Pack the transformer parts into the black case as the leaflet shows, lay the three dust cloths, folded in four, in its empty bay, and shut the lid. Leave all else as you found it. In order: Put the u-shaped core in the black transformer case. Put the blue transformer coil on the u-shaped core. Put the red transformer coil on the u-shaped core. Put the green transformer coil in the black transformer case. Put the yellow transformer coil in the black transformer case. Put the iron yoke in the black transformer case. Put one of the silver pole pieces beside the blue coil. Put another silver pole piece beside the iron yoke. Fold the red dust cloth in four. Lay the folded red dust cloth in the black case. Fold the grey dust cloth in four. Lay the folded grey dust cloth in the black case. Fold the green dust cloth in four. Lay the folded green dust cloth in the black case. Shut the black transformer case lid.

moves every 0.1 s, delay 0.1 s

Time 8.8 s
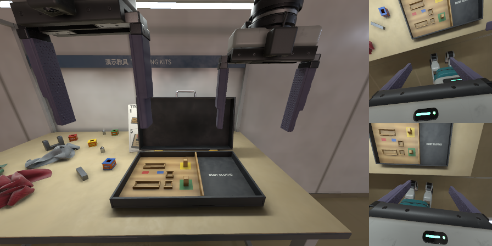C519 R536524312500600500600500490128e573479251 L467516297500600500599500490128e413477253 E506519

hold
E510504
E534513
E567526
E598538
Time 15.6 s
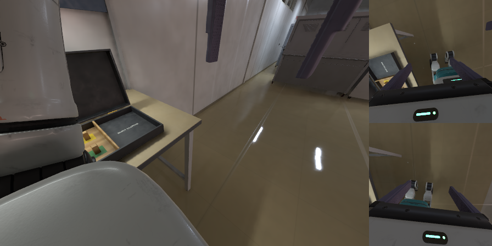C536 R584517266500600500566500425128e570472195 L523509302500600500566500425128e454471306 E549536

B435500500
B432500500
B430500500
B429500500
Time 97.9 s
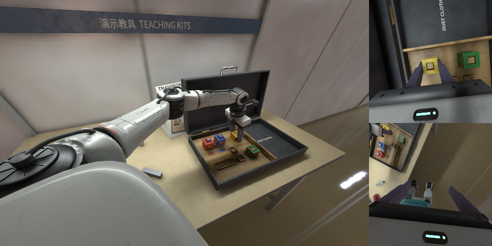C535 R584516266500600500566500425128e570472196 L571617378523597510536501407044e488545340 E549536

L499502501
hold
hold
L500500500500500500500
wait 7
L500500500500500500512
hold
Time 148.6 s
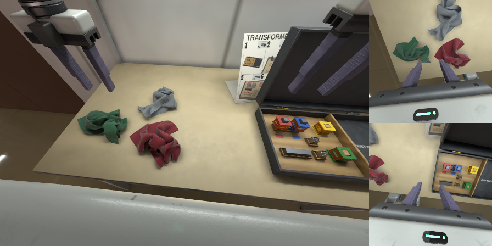C554 R574550310500600500599500489060e616489249 L435560326500600499600500490060e380518282 E506554

R482508505500512500500
R478509506500516500500
R477510506500517500500e490499516
R476510506500517501500
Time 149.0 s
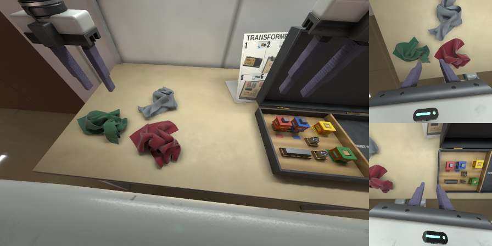C554 R566553312501600500595499469040e612487255 L435560326500600499600500490060e380518282 E506554

R476511506500516501500
R477510505500516500500
R477510505500517500500
R477510506501517501500
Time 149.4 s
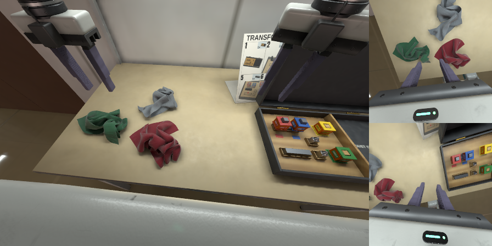C554 R555558315501600499584499446040e605485261 L435560326500600499600500490060e380518282 E506554

R478511506501517501500
R478511505500517500500e481493511
R477511505500516500500e479493511
R477510505500516500500e481495510
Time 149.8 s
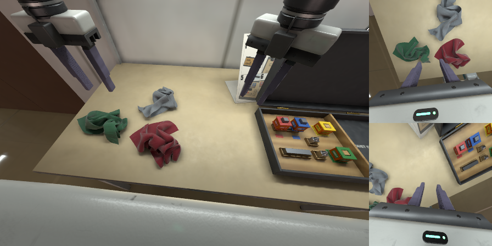C554 R545563317501600500567499426040e597483266 L435560326500600499600500490060e380518282 E506554

R478511504500517501500e482497510
R478511505500517501500e482497510
R479511505500516500500
R479512505501516500500
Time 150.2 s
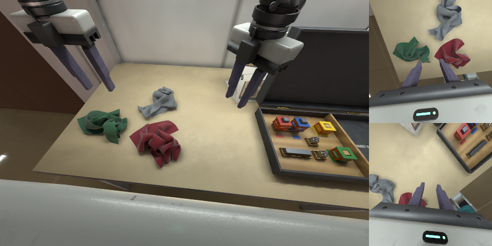C554 R535567319500600499546499411040e588481271 L435560326500600499600500490060e380518282 E506554

R479512505501517500500
R479511504500517501500
R478511504500516501500
R479512504500516500500
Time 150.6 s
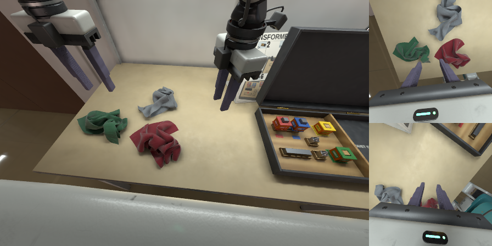C554 R526573321500600499522499402040e579482276 L435560326500600499600500490060e380518282 E506554

R479512503500517500500e476499506
R479512502501517500500
R479512502501516500500
R479512502500516501500e483506509
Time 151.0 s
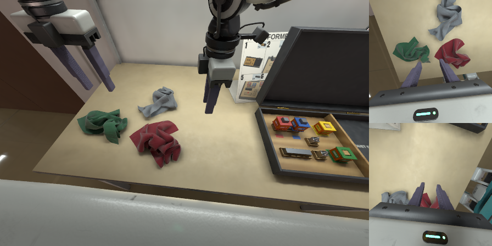C554 R516578323500600500496500400040e568482279 L435560326500600499600500490060e380518282 E506554

R480513502500517501500e487510510
R480513501501517500500e484508508
R479513500501516500500e480505505
R479512500500516500500e478504504
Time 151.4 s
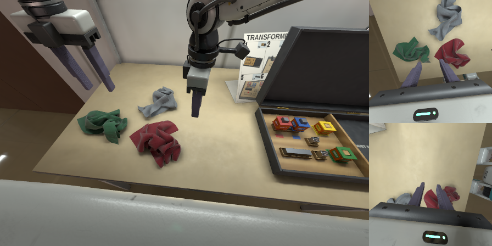C554 R507584323500600500471500404040e560485282 L435560326500600499600500490060e380518282 E506554

R480513500500516500500
R480513500500517501500e482508505
R480513499500517501500e487512507
R480513499500516500500e488514508
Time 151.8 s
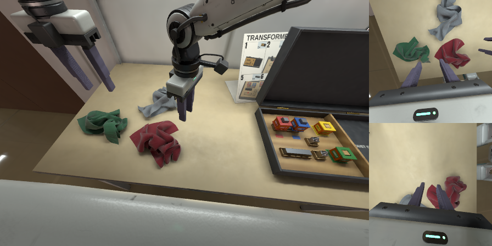C554 R498590323500600500447500415040e552489285 L435560326500600499600500490060e380518282 E506554

R480514499501516500500e487515508
R480514499501516500500e488514507
R482513499500515500500e489515507
R484511499500514500500e491514506
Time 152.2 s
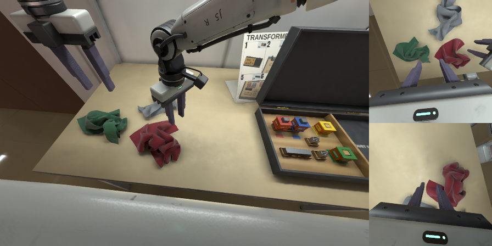C554 R489596323500600500428500431040e546496288 L435560326500600499600500490060e380518282 E506554

R488509499500511500500e494511504
R491506499500508501500e496507503
R495503499e498504502
R498501500501501500500
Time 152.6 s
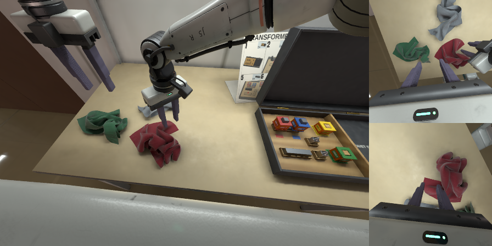C554 R484599322500600500418500443040e544500290 L435560326500600499600500490060e380518282 E506554

hold
R500500500500500500500
hold
hold
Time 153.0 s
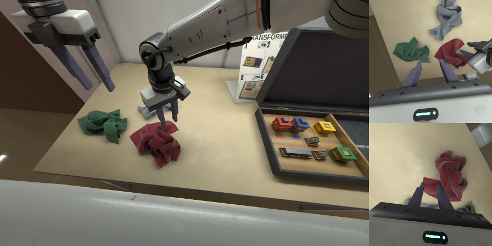C554 R484599322500600500418500443040e544499290 L435560326500600499600500490060e380518282 E506554

R502510502500503500500e503509505
R503521504500506500500e504518509
R502525504500507500500e504521509
R501524502500506500500e504521508
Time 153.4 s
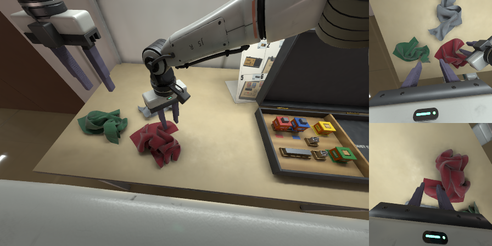C554 R485605323500600500415500448040e545506292 L435560326500600499600500490060e380518282 E506554

R500523500500504500500e504522508
R500522500e504521507
R500514500e502513504
hold
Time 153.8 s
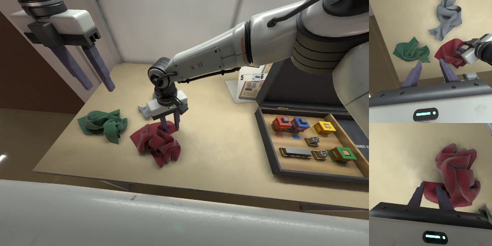C554 R485615323500600500412500452040e546514295 L435560326500600499600500490060e380518282 E506554

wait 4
R500501500
R500502500
R500502500
hold
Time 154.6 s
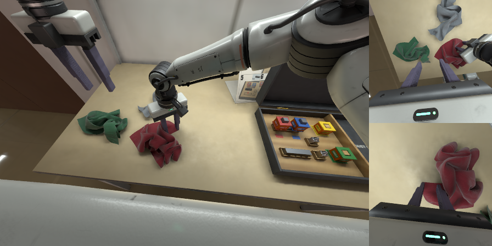C554 R485616323500600500412500452040e546514296 L435560326500600499600500490060e380518282 E506554

hold
R500503500
hold
hold
hold
R500502500500500500493
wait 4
R500503500
hold
hold
R500502500
R500502500500500500493
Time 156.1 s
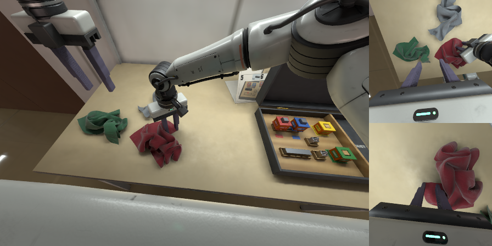C554 R485616323500600500412500452033e546514296 L435560326500600499600500490060e380518282 E506554

hold
R501503500500500500493
hold
R501502500500500500493
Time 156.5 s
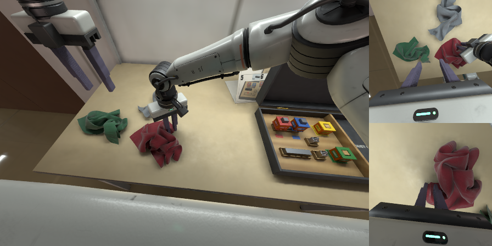C554 R485616323499600500412500452019e546514296 L435560326500600499600500490060e380518282 E506554

R501503500
R501503500500500499495
hold
R501503500500500499497
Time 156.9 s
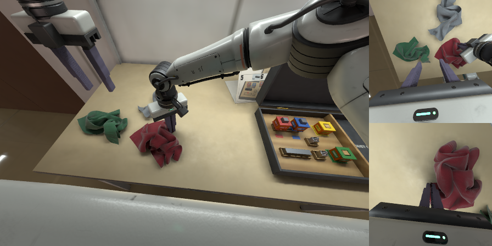C554 R485616324500600500412500452005e546514296 L435560326500600499600500490060e380518282 E506554

hold
hold
hold
hold
R501502500
hold
R501503500
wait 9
R501497499499498500500 L500503498500503500493
R501491499499496500500 L500507494500506500500
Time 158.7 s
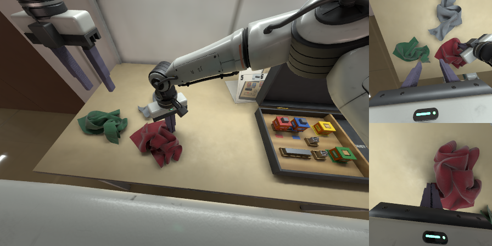C554 R485616323500600500412500452003e546514295 L435560326500600499599500490060e380518282 E506554

R501487500500494500500 L500511491500508500500
R501488499500492500500 L501513490500509500500
R502491499499491500500 L502515490500511500493
R504494500499491500500 L502516490500511500500
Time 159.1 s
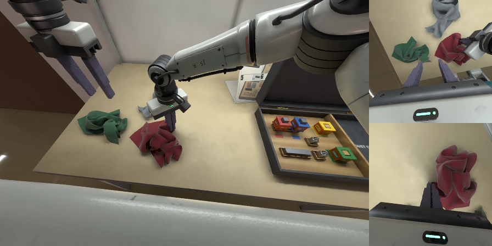C554 R486611323500600500418500443003e548512295 L436566322500600500597500477047e378521280 E506554

R505495500500491500500 L503517490500511500493
R505496499500491500500 L504518490500511500500
R506496499500491500500 L504519492500511500500
R508497499500491500500 L504520493500511500500
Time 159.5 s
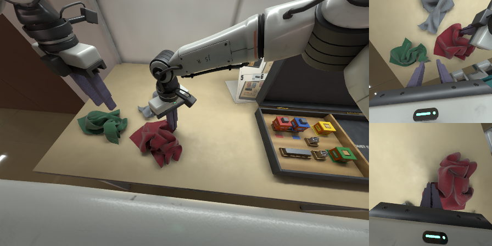C554 R488608323500600499426499432003e551511295 L437573318500600500592500460040e376524278 E506554

R509497499500491500500 L506520494500511499500
R509498498500491500500 L506520494500510500500
R510498498500491500500 L507522494500510500500
R510498498500491500500 L508523495500511500500
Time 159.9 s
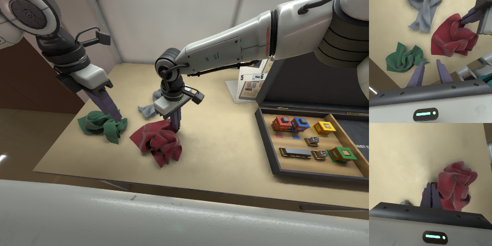C554 R492607322500600500437500423003e556510295 L440582315500600500584500446040e376528278 E506554

R512498499500491500500 L509525495500511500500
R513499498499491499500 L509525496500511500500
R512500498499492499500 L509524496500510500500e504505505
R511500498500493500500 L509522497500509500500e502503504
